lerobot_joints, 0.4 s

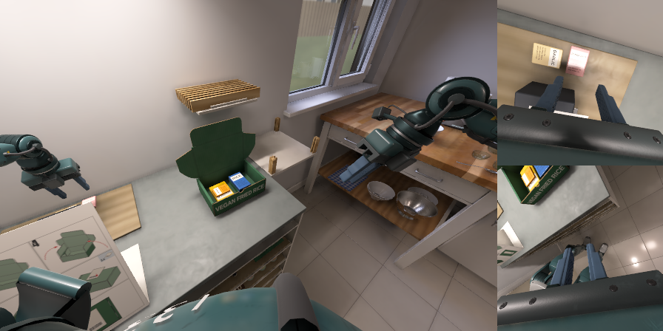R joints 91 53 -78 104 -72 83 -155, 452 -163 276, 1 41 -91, 46 -81 -36, 22. L joints 105 87 -121 67 -88 65 -151, 379 689 117, 15 14 -98, 74 -67 2, 54. Torso joints 500. Base. Head 12 40. Camera 113 17 558, 75 16 -64, 20 -98 0
{"right_j1.pos": 90.5, "right_j2.pos": 53.2, "right_j3.pos": -77.7, "right_j4.pos": 104.1, "right_j5.pos": -72.0, "right_j6.pos": 82.5, "right_j7.pos": -155.1, "right_grip.pos": 20, "left_j1.pos": 104.7, "left_j2.pos": 87.1, "left_j3.pos": -120.8, "left_j4.pos": 67.2, "left_j5.pos": -87.7, "left_j6.pos": 64.9, "left_j7.pos": -151.4, "left_grip.pos": 49, "t1.pos": 499.7, "forward.pos": 0.0, "left.pos": 0.0, "turn_left.pos": 0.0, "pan.pos": 11.6, "tilt.pos": 39.6}

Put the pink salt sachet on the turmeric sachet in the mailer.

{"right_j1.pos": 90.5, "right_j2.pos": 53.2, "right_j3.pos": -77.7, "right_j4.pos": 104.1, "right_j5.pos": -72.0, "right_j6.pos": 82.6, "right_j7.pos": -155.0, "right_grip.pos": 20, "left_j1.pos": 103.5, "left_j2.pos": 86.1, "left_j3.pos": -121.0, "left_j4.pos": 64.0, "left_j5.pos": -86.1, "left_j6.pos": 63.5, "left_j7.pos": -155.7, "left_grip.pos": 49, "t1.pos": 499.7, "forward.pos": 0.1, "left.pos": 0.1, "turn_left.pos": 0.0, "pan.pos": 11.6, "tilt.pos": 39.6}
